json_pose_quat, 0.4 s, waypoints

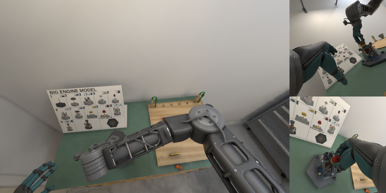R 403 108 152, 0 1 -100, 93 -36 0, 22, tips 14 28 124, 24 66 125, 6 65 125, -10 42 56. L 298 376 150, 64 -42 -64, -55 34 -76, 96, tips 15 12 123, 21 -106 124, 4 -106 125, -13 -107 122. Base. Camera 235 -9 721, 62 -8 -78, -12 -99 0
{"right": {"position": [0.403, 0.108, 0.152], "rotation": [0.005, -0.825, -0.566, -0.003], "gripper": 0.022, "thumb": [0.014, 0.028, 0.124], "index": [0.024, 0.066, 0.125], "middle": [0.006, 0.065, 0.125], "ring": [-0.010, 0.042, 0.056]}, "left": {"position": [0.298, 0.376, 0.150], "rotation": [0.196, -0.436, 0.795, -0.373], "gripper": 0.096, "thumb": [0.015, 0.012, 0.123], "index": [0.021, -0.106, 0.124], "middle": [0.004, -0.106, 0.125], "ring": [-0.013, -0.107, 0.122]}, "base": [0.000, 0.000, 0.000]}

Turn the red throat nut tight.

{"right": {"position": [0.404, 0.108, 0.152], "rotation": [-0.003, -0.841, -0.541, 0.000], "gripper": 0.007, "thumb": [0.017, 0.042, 0.120], "index": [0.023, 0.061, 0.123], "middle": [0.006, 0.059, 0.123]}, "left": {"position": [0.299, 0.376, 0.150]}}
